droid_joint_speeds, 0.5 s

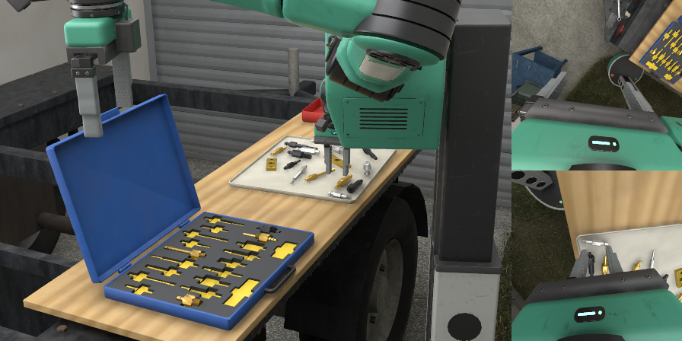R joints 15 100 -87 136 -149 37 169, 154 -436 84, 0 5 -100, 98 -22 -1, 34. L joints 24 111 -7 107 114 -101 13, 389 559 550, 0 0 -100, 0 -100 0, 110. Torso joints 863. Base. Camera 64 1437 827, 15 -92 -37, -99 -15 -4

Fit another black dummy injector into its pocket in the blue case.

[0.51, 0.12, -0.68, -0.17, -0.11, -0.28, 0.12, 0.69, -0.01, 0.00, 0.00, 0.00, 0.00, 0.00, 0.00, 0.00, 0.001, 0.000, 0.000, 0.000]
